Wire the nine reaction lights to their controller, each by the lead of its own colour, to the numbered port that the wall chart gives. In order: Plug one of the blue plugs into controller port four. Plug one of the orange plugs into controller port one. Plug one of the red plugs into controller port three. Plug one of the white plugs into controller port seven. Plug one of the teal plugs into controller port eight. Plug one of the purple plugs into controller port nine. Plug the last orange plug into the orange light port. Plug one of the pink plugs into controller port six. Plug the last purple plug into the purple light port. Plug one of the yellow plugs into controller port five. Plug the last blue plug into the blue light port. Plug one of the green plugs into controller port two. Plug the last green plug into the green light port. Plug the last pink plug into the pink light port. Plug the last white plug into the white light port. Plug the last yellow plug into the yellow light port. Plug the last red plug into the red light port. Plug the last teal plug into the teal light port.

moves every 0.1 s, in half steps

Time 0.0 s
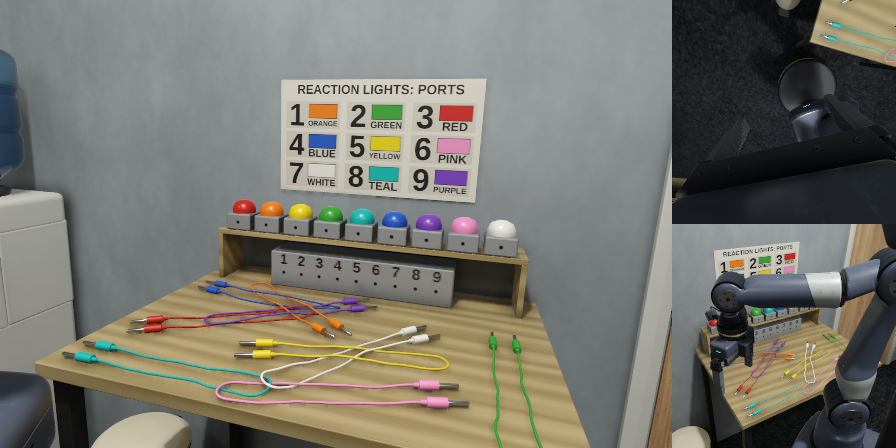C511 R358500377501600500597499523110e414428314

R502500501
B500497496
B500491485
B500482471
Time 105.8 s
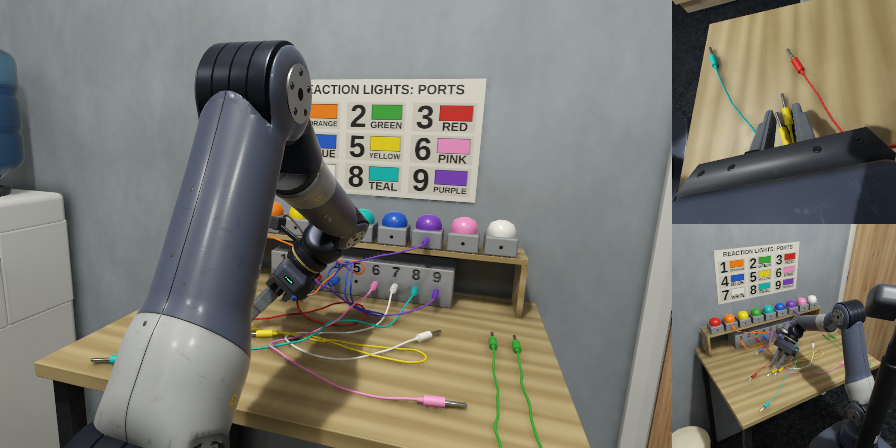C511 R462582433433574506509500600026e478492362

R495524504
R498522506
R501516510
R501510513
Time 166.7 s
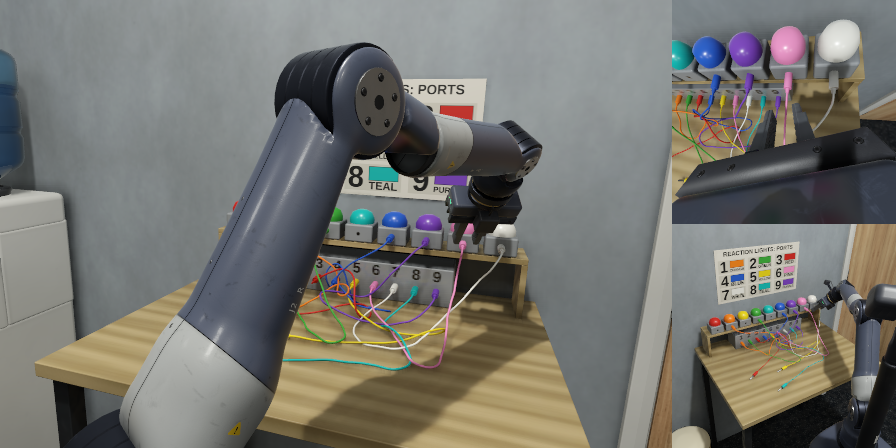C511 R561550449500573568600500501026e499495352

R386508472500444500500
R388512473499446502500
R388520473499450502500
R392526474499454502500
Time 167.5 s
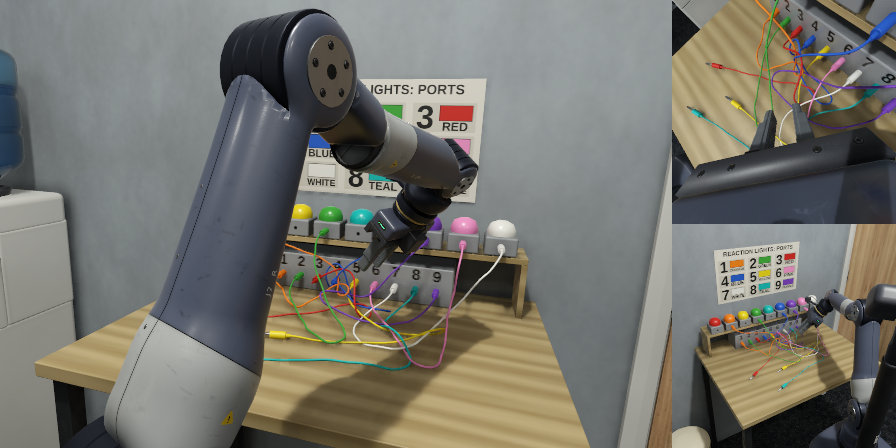C511 R512561438456579542569500572026e487489349

R404542475493452493500
R403542476497452498500
R403542476500452500500
R403542476502454504500
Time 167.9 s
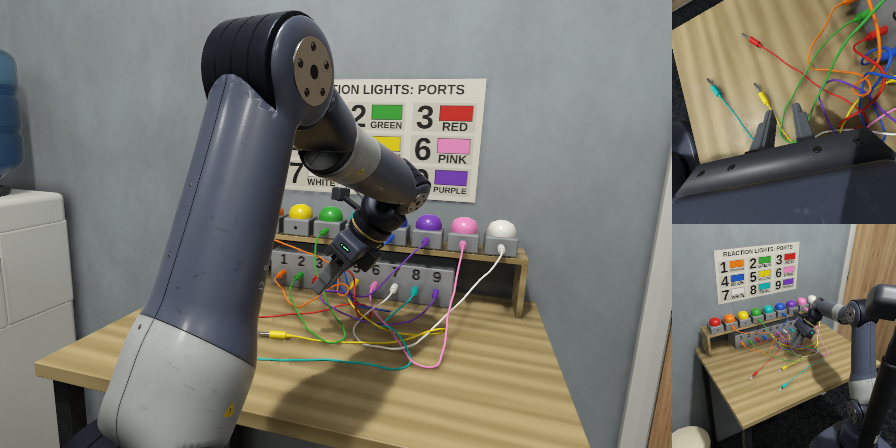C511 R491570432446581523539500592026e483489351

R407540477503456509500
R420540480503460517500
R445538485503472517500
R471536493502488511500
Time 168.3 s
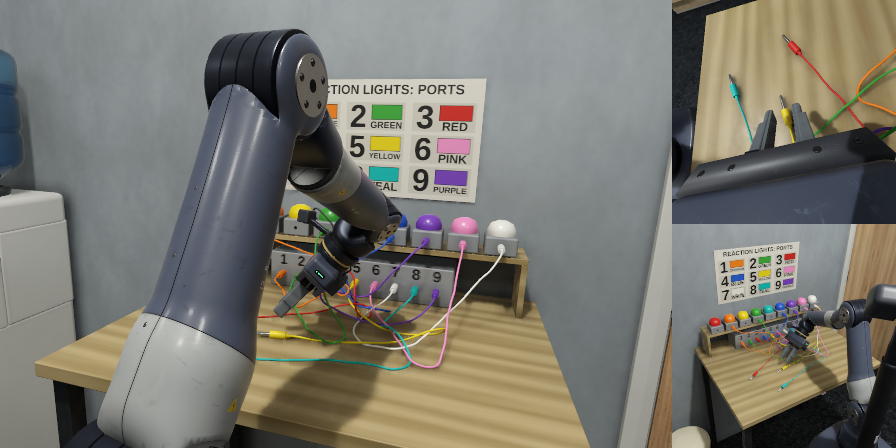C511 R477578429435575510516500599026e482491357

R491526496
R498512499499500502500
hold
hold
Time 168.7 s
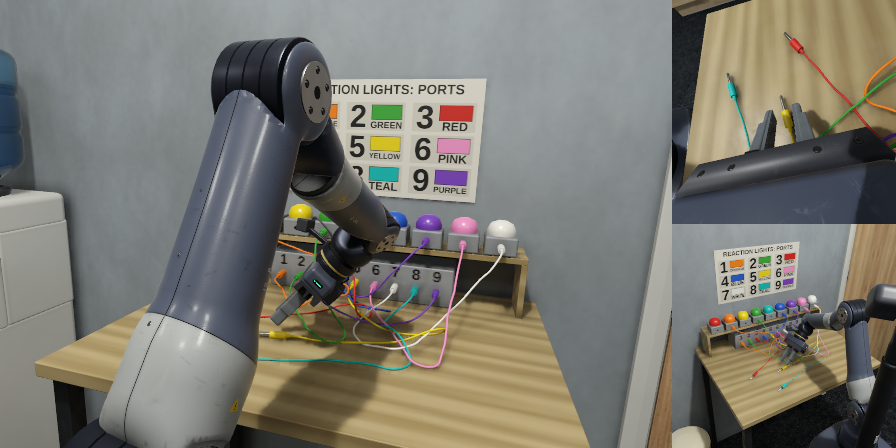C511 R475582429433574509515501599026e482492359

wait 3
R501498498
hold
hold
R502510497502498501500
R502520497502496501500
R502526497500496500500
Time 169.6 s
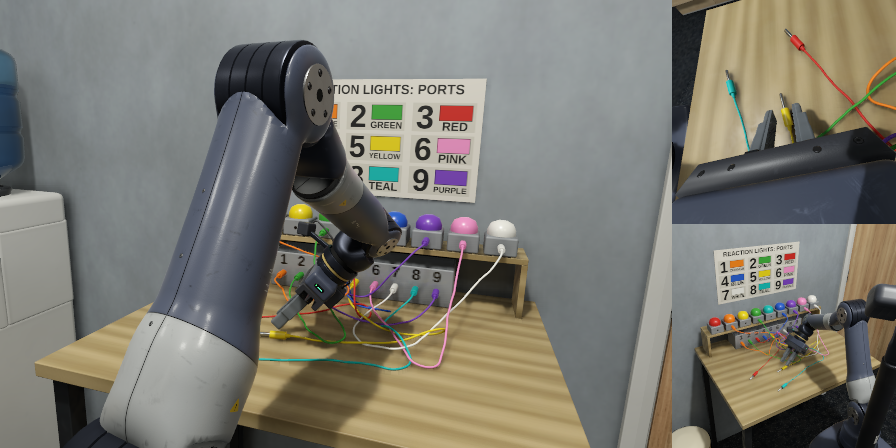C511 R476584429432573509513500599026e483493360

R502528497500496500500
R501526498
R501518498500498500474
R499510497
